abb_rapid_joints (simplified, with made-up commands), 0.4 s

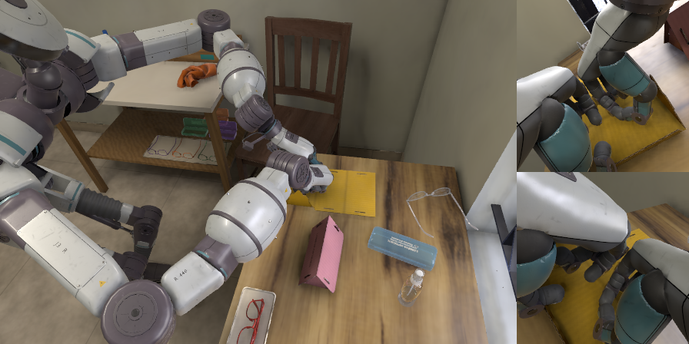R joints 104 35 -77 97 64 -59 42, 791 14 748, -19 20 -96, 90 42 -9, 0, tips 24 49 131, 28 64 133, 9 56 79. L joints 120 43 -97 114 40 -65 75, 770 62 776, 10 -2 -99, -98 17 -10, 14, tips 24 -35 133, 25 -84 135, 9 -54 93. Torso joints 292. Base. Camera 766 -667 1548, -12 69 -71, 99 8 -10
T_ROB_R: MoveAbsJ [104.5,35.3,-77.1,96.9,64.3,-58.6,42.4], v10, fine, tool0;
T_ROB_R: g_MoveTo 0.0;
T_ROB_R: Set_thumb [24.3,48.6,131.5];
T_ROB_R: Set_index [28.4,63.5,133.3];
T_ROB_R: Set_middle [8.8,55.8,78.7];
T_ROB_L: MoveAbsJ [119.8,42.7,-97.5,113.7,39.9,-64.7,75.1], v10, fine, tool0;
T_ROB_L: g_MoveTo 14.1;
T_ROB_L: Set_thumb [24.2,-34.5,132.7];
T_ROB_L: Set_index [25.5,-83.9,135.3];
T_ROB_L: Set_middle [8.7,-54.2,93.3];
Set_torso [291.8];
Set_base [0.0,0.0,0.0];

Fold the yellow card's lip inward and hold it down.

T_ROB_R: MoveAbsJ [103.8,35.0,-77.7,96.2,64.2,-58.4,42.0], v20, fine, tool0;
T_ROB_R: Set_thumb [25.0,53.7,130.5];
T_ROB_R: Set_index [29.0,59.0,132.6];
T_ROB_R: Set_middle [8.8,55.8,79.4];
T_ROB_L: MoveAbsJ [120.0,52.0,-98.2,122.9,40.7,-56.5,70.7], v200, fine, tool0;
T_ROB_L: g_MoveTo 15.9;
T_ROB_L: Set_thumb [24.3,-33.2,133.5];
T_ROB_L: Set_index [25.4,-83.3,135.4];
T_ROB_L: Set_middle [8.8,-54.2,93.4];
